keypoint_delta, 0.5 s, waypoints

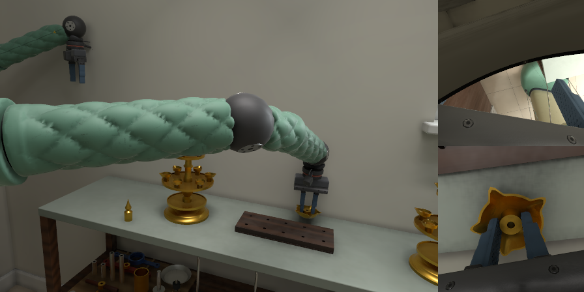R 338 455 976, 0 100 0, -97 0 23, 27. L -597 69 1303, 0 100 0, 66 0 -75, 110. Base. Camera 500, 1 24 97, 100 -6 0

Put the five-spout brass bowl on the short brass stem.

R386395483474499516526499485 L499499499499501500499501500 B500500500
